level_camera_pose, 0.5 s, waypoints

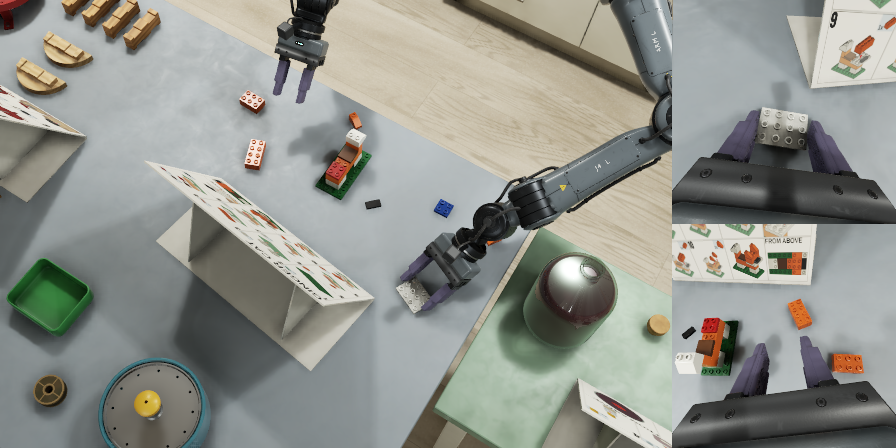R -91 1370 998, -28 71 -65, -92 0 40, 42. L 169 1464 595, -64 66 -40, -53 0 85, 63. Camera 1484, 0 89 45, 100 0 0
R477843500472571435408500540042 L542866399436566460447500585063

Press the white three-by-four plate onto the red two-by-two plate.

L537854410439566455441500580052
